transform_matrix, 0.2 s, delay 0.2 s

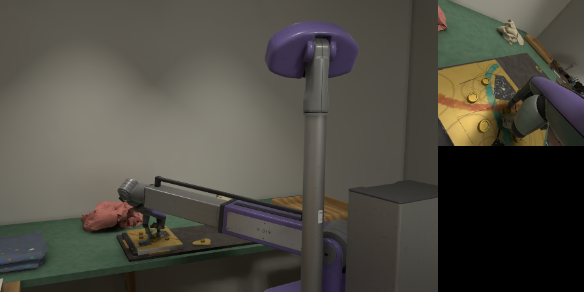R 744 294 48, -1 0 -100, 20 -98 0, 0, tips 15 35 122, 15 68 122, 7 34 78, -9 30 71, -18 31 62. Base. Camera -836 872 601, 87 -48 -12, -48 -88 0
matrix: 0.980 0.197 -0.007 0.744 0.197 -0.980 -0.005 0.294 -0.008 0.003 -1.000 0.048; gripper: 0.000; thumb: 0.015 0.035 0.122; index: 0.015 0.068 0.122; middle: 0.007 0.034 0.078; ring: -0.009 0.030 0.071; little: -0.018 0.031 0.062
base: 0.000 0.000 0.000

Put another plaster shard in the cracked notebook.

matrix: 0.969 0.248 -0.008 0.745 0.248 -0.969 -0.006 0.293 -0.009 0.004 -1.000 0.056; thumb: 0.015 0.034 0.122; index: 0.015 0.065 0.122; ring: -0.008 0.030 0.070; little: -0.018 0.031 0.063
